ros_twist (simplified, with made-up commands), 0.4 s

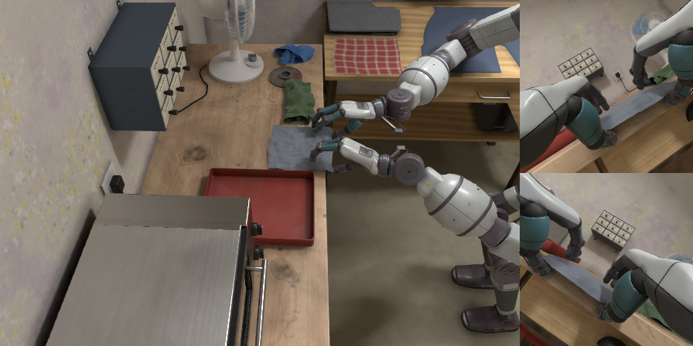R 722 -119 827, 73 16 -66, 64 15 75, 54, tips 21 21 153, 30 95 155, 6 95 155. L 724 21 829, 73 -15 -66, -65 14 -75, 54, tips 21 -21 153, 30 -95 155, 6 -96 155. Base. Camera 791 1004 1855, 9 -67 -74, -100 -9 -4

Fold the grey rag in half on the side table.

right_twist: {linear: {x: 0.000, y: 0.000, z: 0.029}, angular: {x: 0.00, y: 0.00, z: 0.00}}
right_gripper: {position: 0.053}
right_thumb: {thumb_x: 0.000, thumb_y: 0.000, thumb_z: 0.000}
right_index: {index_x: 0.000, index_y: 0.000, index_z: 0.000}
right_middle: {middle_x: 0.000, middle_y: 0.000, middle_z: 0.000}
left_twist: {linear: {x: -0.001, y: -0.001, z: 0.031}, angular: {x: 0.00, y: 0.00, z: 0.00}}
left_gripper: {position: 0.054}
left_thumb: {thumb_x: 0.000, thumb_y: 0.000, thumb_z: 0.000}
left_index: {index_x: 0.000, index_y: 0.000, index_z: 0.000}
left_middle: {middle_x: 0.000, middle_y: 0.000, middle_z: 0.000}
cmd_vel: {linear: {x: 0.000, y: 0.000}, angular: {z: 0.000}}
